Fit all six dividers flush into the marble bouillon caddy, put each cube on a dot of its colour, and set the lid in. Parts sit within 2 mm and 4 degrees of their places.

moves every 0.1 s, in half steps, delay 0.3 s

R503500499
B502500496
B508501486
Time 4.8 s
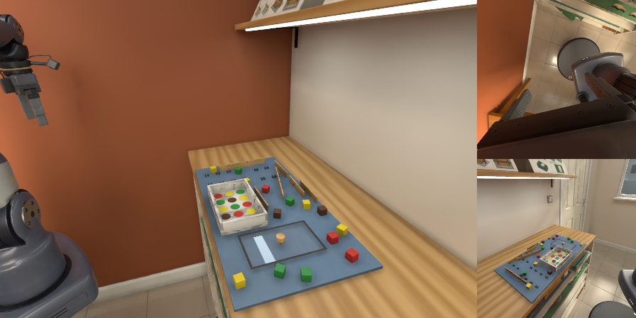C525 R351544431500600500576500435110e373485349

B515501473
B522501460
B529502448
B534502440
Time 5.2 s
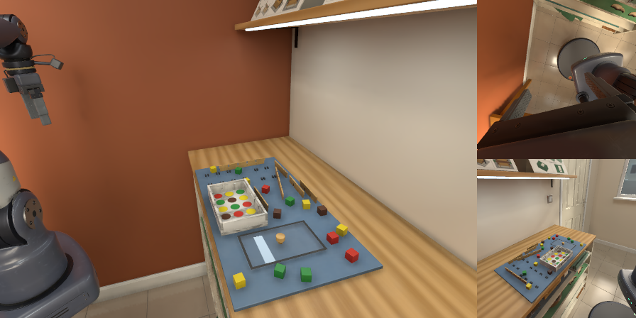C525 R355544432500600500574500433110e374485350

B537501433
B539501428
B540501426
B540501427
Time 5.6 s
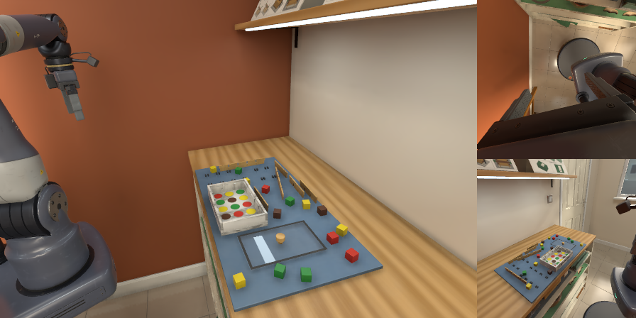C525 R377544443500600500562500422110e382485357

R501498498 B538501431
B534502437
B529502447
B523501458
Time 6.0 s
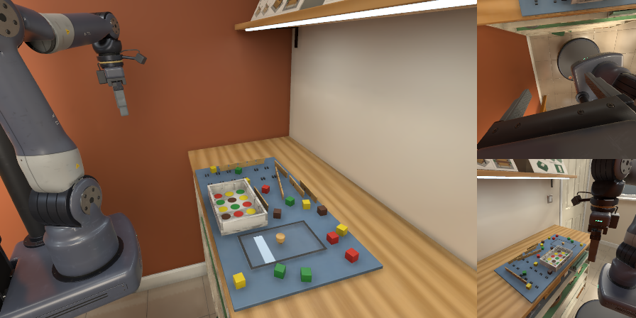C525 R410544450500600500543500410110e395485365

B517501470
B509501483
hold
hold
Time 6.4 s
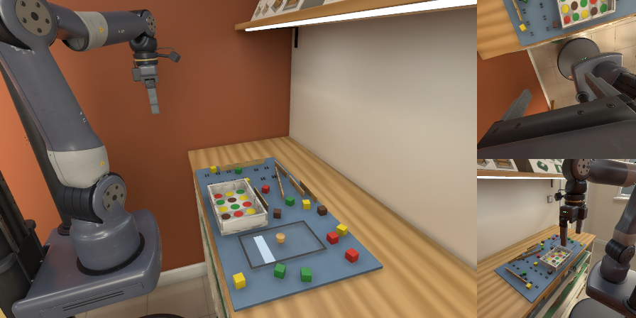C525 R433544451500600500529500404110e406485370

hold
hold
hold
R517518512500500500460
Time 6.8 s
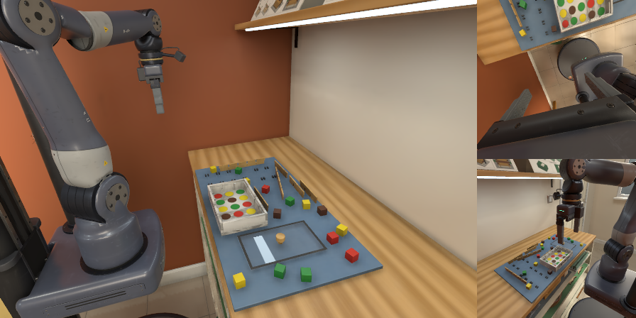C525 R435544450500600500528500404110e408485370

R536536525500500500460
R550552539500500500460
R558562546500498500460
R564568548500498500460
R564568548501500498460
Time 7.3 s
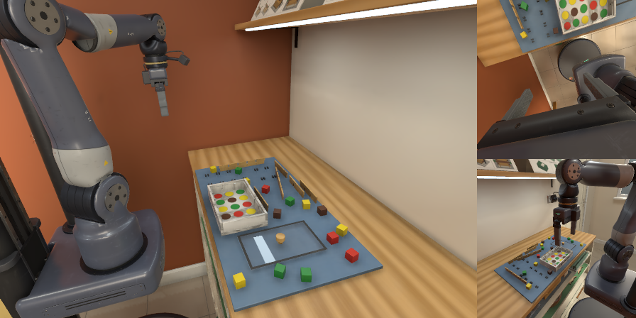C525 R439548453500600500528500404100e409485374

R564566548503500499460
R563566550503500499460
R563568550501500498465
R563568550501498498500
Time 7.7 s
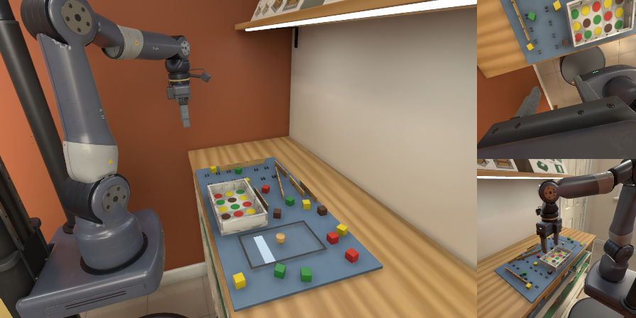C525 R452562464499600499528499404064e416485390

R564566548
R564566548
R563566550
R563566550
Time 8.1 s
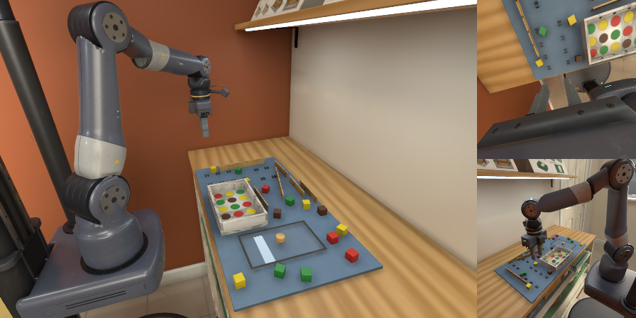C525 R466577475500600499529500404028e427490406

R559562544
R554556540
R545546535
R537538528
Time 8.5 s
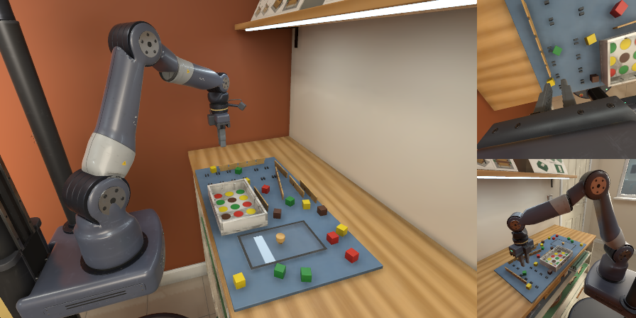C525 R480592486500600499529500404020e438499421

R525526519
R515518512
R507506505
R502500501500498500500
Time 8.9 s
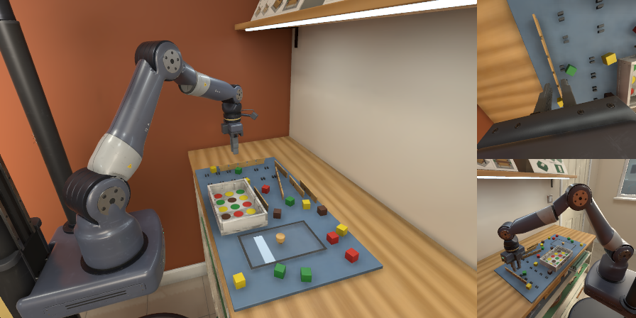C525 R490604494500600500529500404020e447509431

hold
hold
hold
R499498497
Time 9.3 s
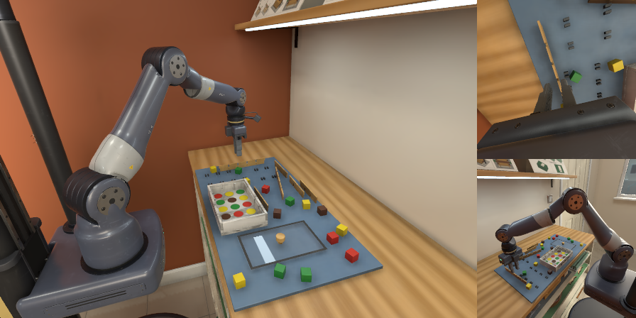C525 R492606496500600500529500404020e449512433

R498498495
R498496495
hold
hold
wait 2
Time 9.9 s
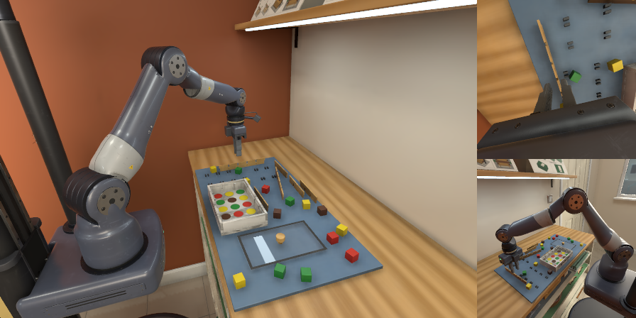C525 R492606496500600500530500405020e448512433

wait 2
R501526498
R501552496
R503554497
R503536499
R501520498
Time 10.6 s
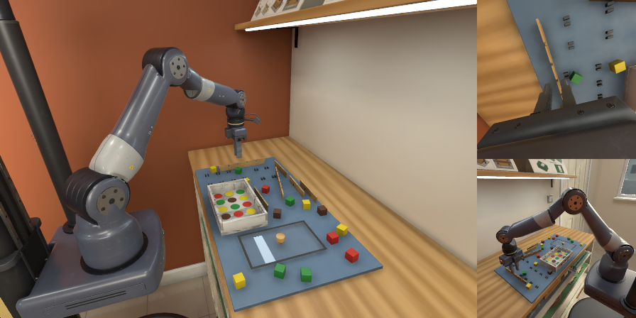C525 R492610496500600499530500405020e449512433

R499512497
hold
hold
hold
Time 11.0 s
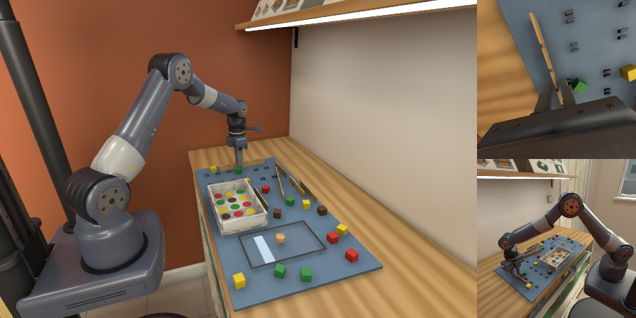C525 R493617496500600500530500405020e451516436

R499498497502500501480
hold
hold
hold
hold
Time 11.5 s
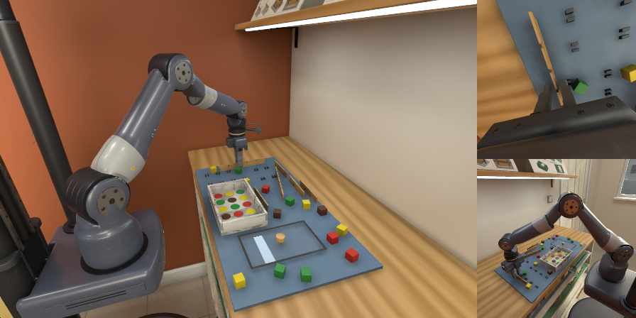C525 R493618496500600500530500405020e451516436

hold
R499484496
R500458494500498500500
R499440478500490500500
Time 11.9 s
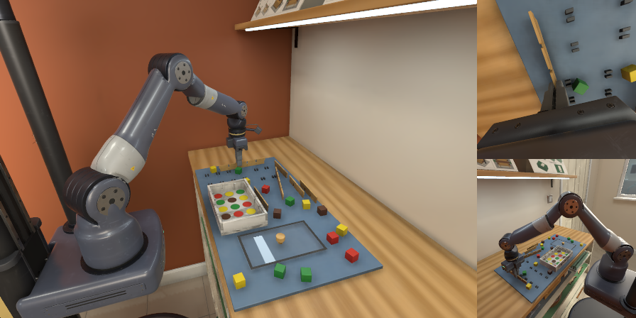C525 R493618496500600500530500405003e451516436

R500436458500478500500
R501446443500468500500
R501462437497464501500
R501482437497464501500
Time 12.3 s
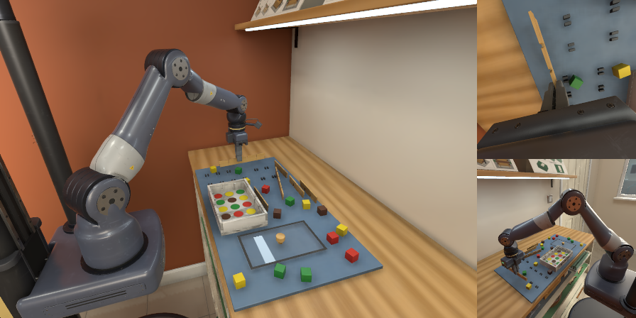C525 R493611494500600500533500406003e450512433

R501492437499464502500
R501494437499464502500
R501496437497466501500
R499498436498466499500
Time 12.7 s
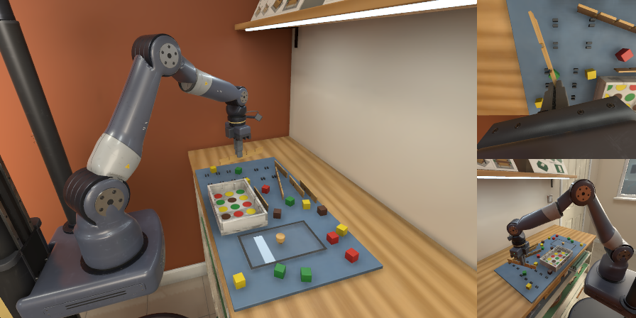C525 R493602481499600500556500417003e447504423

R500500434498464499500
R501498437497464501500
R501498437499464502500
R501498437500464500500
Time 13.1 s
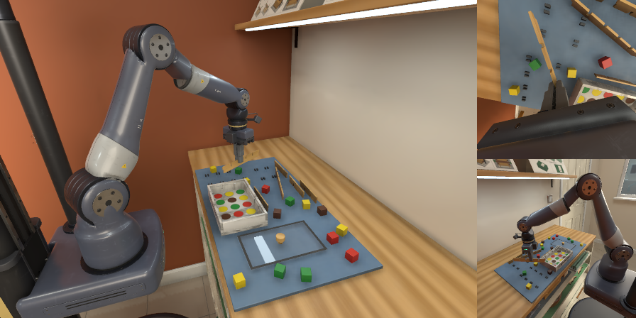C525 R493602468499600499576500435003e445499415

R502498435498464499500
R501500437497464501500
R501500437497464501500
R503498437498464499500
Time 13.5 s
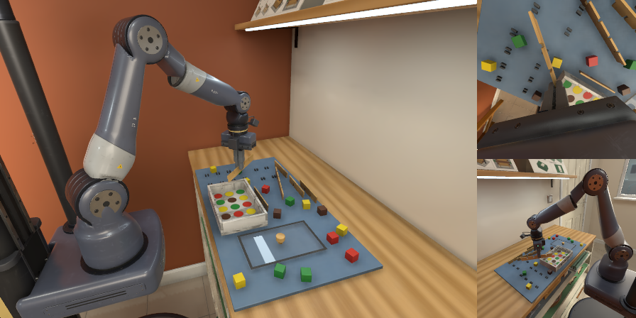C525 R494602454499600498591500458003e443495408

R503498436498464499500
R501500437498466499500
R501500437498464499500
R501502441498466499500
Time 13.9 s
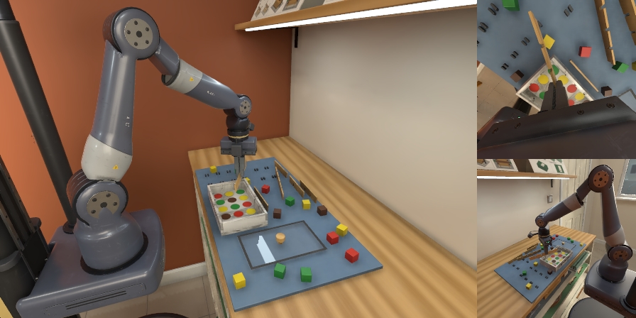C525 R495602441499600496599500485003e441492402

R501504441497468501500
R502506452498474499500
R500510468500480500500
R498508482500490500500
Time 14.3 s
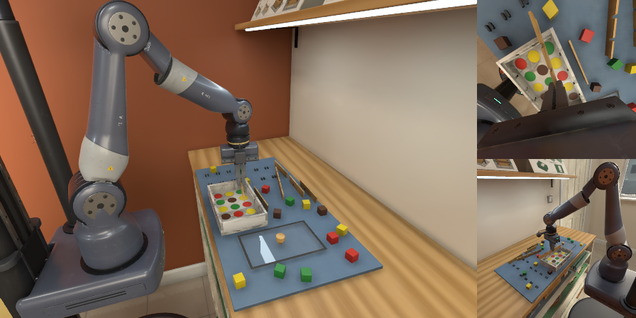C525 R495602427501600495599500512003e439490396

hold
R499500497
hold
hold
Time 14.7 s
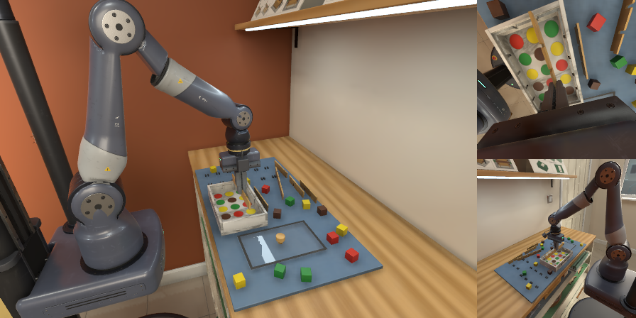C525 R495604420501600495596500526003e438490393

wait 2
R500500500
hold
R500500500500498500500
hold
R501500498500500500500
hold
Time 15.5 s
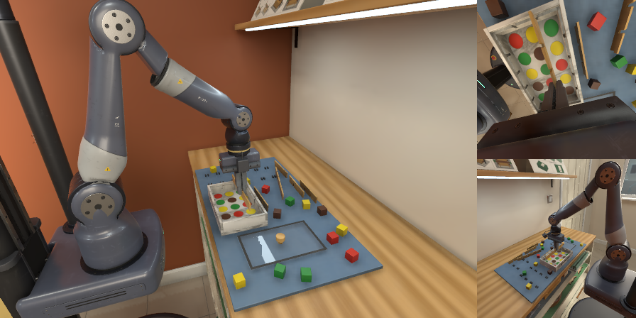C525 R495604420501600495597500526003e438490393

hold
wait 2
R497512501
R497526501
R498528499
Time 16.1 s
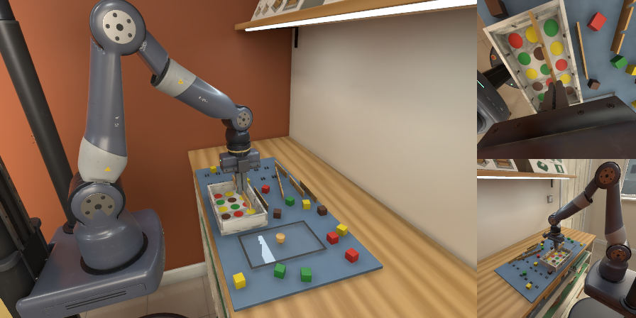C525 R496605420501600495596500527003e439490393

R498522499
R499514502
R499508504
R499508504506500502500
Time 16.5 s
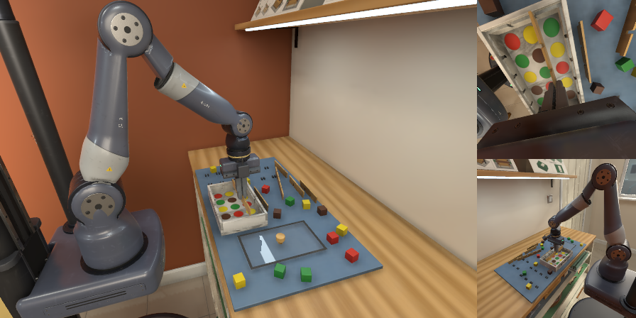C525 R495610420501600495596500527003e441491395

R499510502511500504500
R500510500
R498508499
R499510497
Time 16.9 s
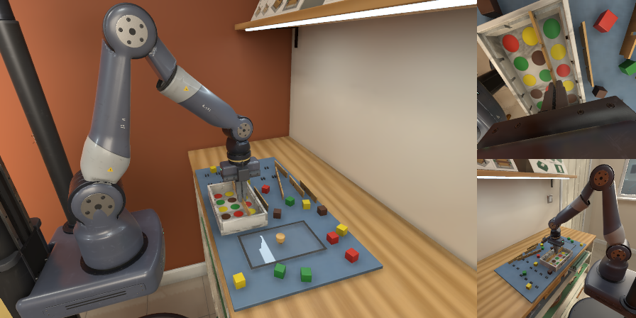C525 R495612421500600497596501527003e443492396

R499510497
R499508497
R499506497
R501504498
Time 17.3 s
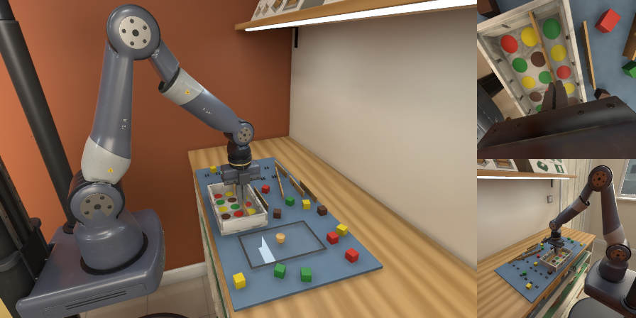C525 R495615421499600500596501527003e445492396

hold
hold
R498502499503500499517
hold
R501500498500500500500
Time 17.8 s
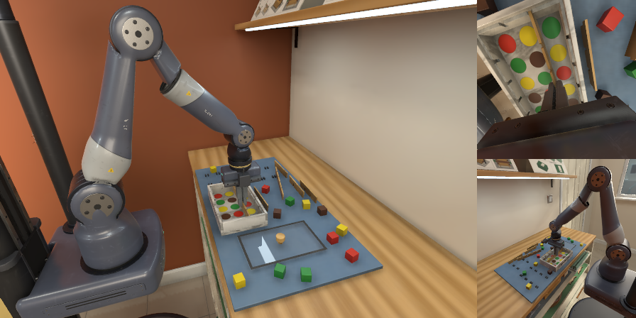C525 R495616420499600500596501527003e446493396

R501498498
R500494500
R498474499
R503452503500502500500
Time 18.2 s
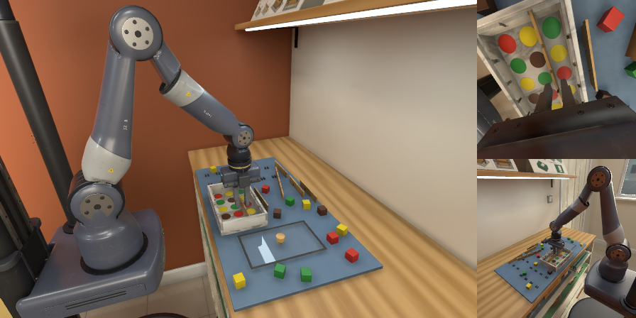C525 R495616420500600500596500527020e446493396

R524456523500506500500
R549474547500512500500
R566490561500516500500
R572496567500516500500
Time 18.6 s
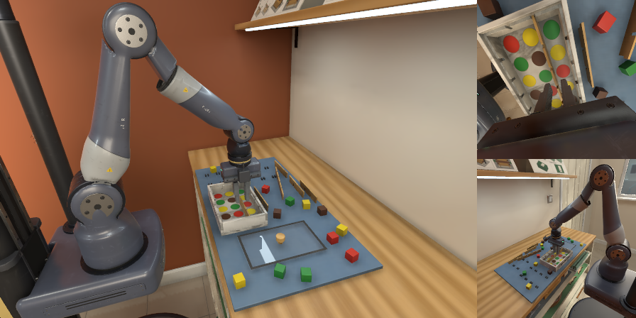C525 R495610421500600500597500526020e442491395

R573498570500516500500
R571500569501518498500
R569500564501516498500
R562500558503514499500
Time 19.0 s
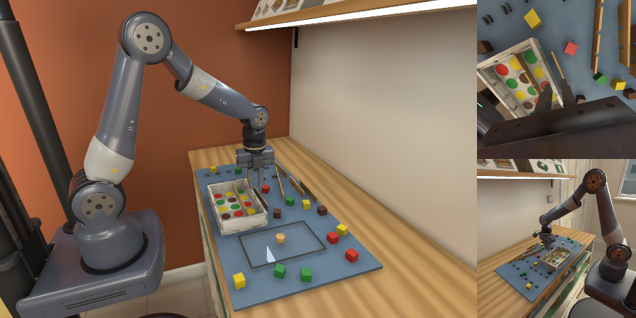C525 R509607434499600500599501516020e450496401

R551500548503512499500
R538500537500510500500
R521508520500506500500
R507516505
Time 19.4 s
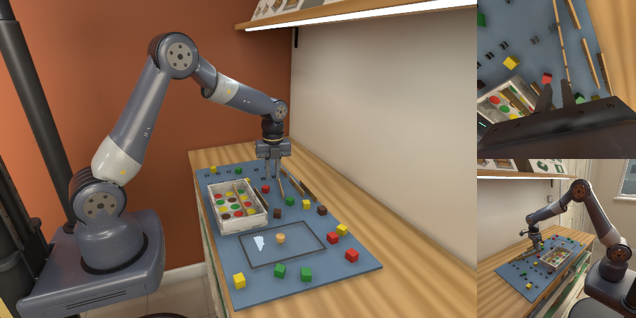C525 R524607448500600500600500504020e461506410

R499510497
hold
R498498499
hold
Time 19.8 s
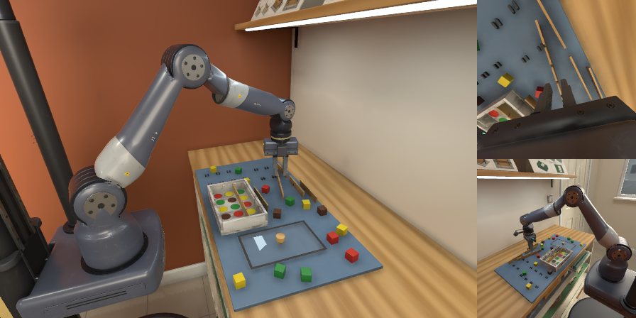C525 R529609454499600500600501499020e466511413

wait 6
R497498497
hold
R499498497
hold
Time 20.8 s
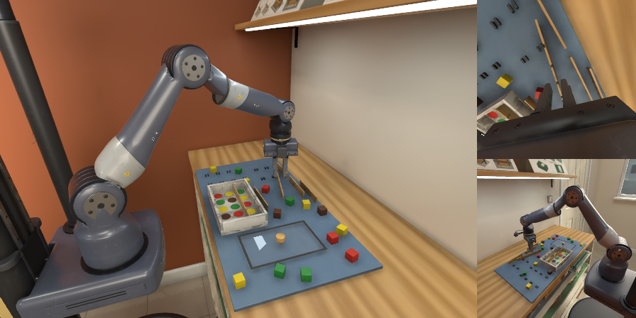C525 R529610454500600500600500499020e466511413

hold
R499516497
R499534496
R499536496
R499524497
R499514497
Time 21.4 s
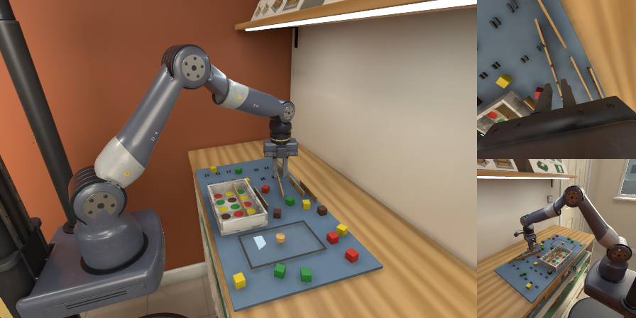C525 R529611453500600500600500499020e466511414

R499508497
hold
hold
hold
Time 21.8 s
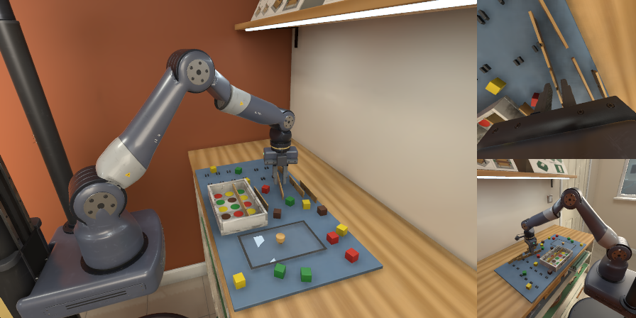C525 R529617453500600500600500499020e468514415

R499498497501500498480
hold
R498498499500500500500
R498498499
hold
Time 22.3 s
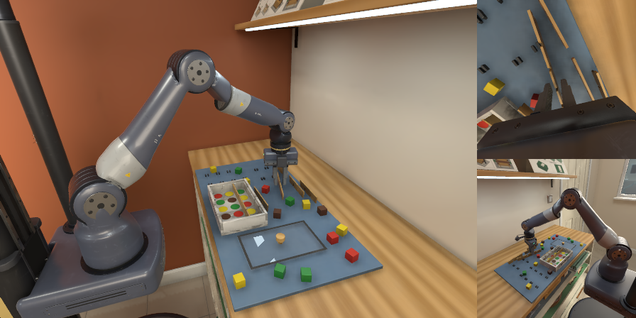C525 R529618453500600500600500499018e468514415

hold
R497484497
R496462494
R484442486500498500500
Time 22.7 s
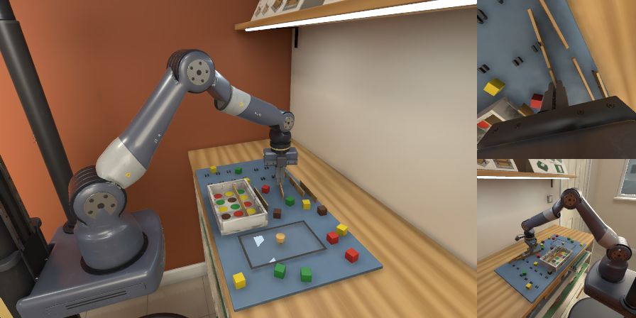C525 R529618453500600500600500499003e468514415

R466432471500494500500
R446440456498490499500
R432462445497488501500
R426482438497486501500
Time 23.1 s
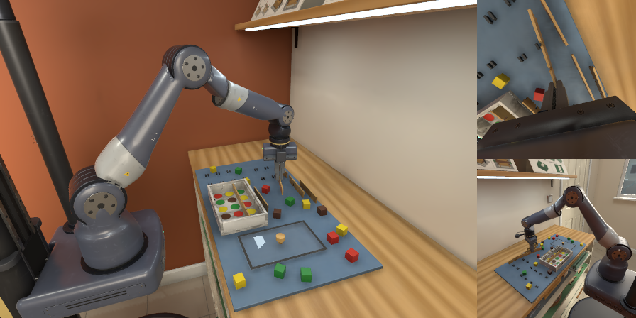C525 R528611452500600500600500499003e465510413

R421492434496486501500
R422498437496486501500
R422500437496486501500
R426500438498486499500
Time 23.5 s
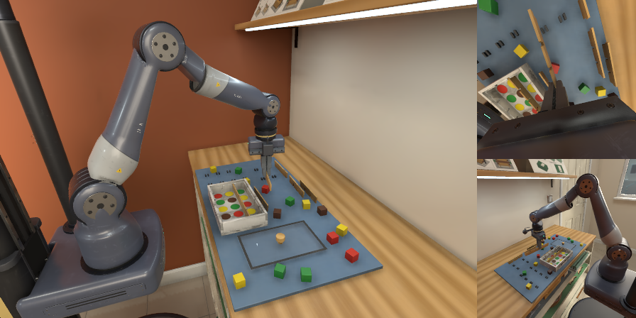C525 R514602441500600499600500509003e452498404

R432500445498488499500
R442502452497490501500
R453504460497492501500
R466508471498494499500
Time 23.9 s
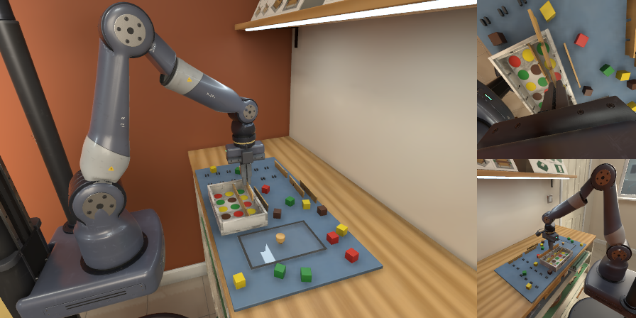C525 R498602427501600497598499519003e440490396

R477510481498496499500
R487508489
R496504494499498502500
hold
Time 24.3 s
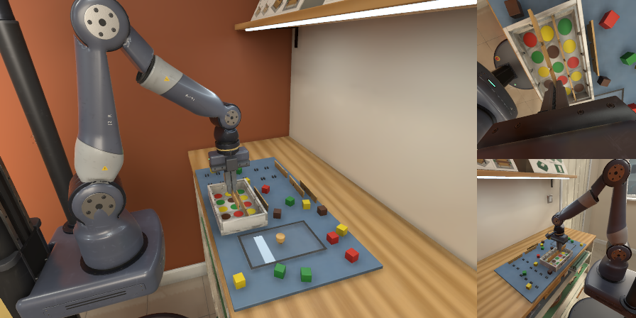C525 R487603418502600495597500525003e431487391

hold
hold
hold
hold
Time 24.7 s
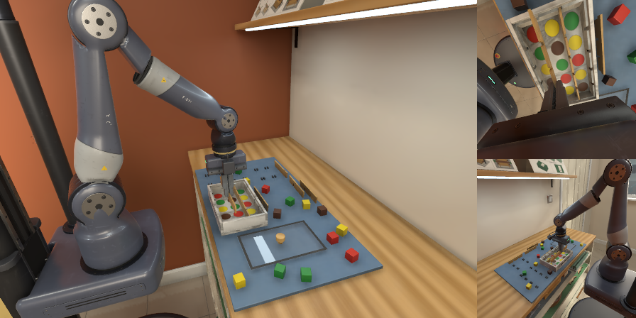C525 R485604417501600495596500527003e431487390

R500500500
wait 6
R501512498
R501526496
R501528496
R501522498
R499514502
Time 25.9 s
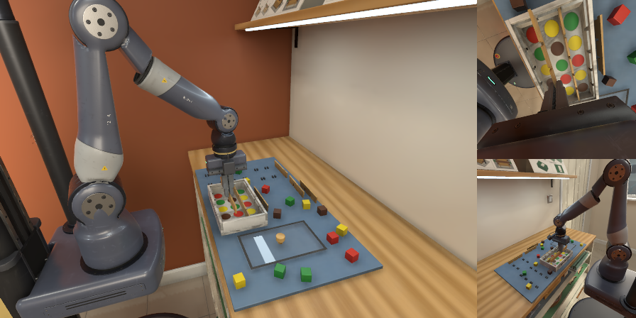C525 R486605417501600495596500527003e432488391

R497508503
R497508503506500500500
R499512502512500502500
R500512500
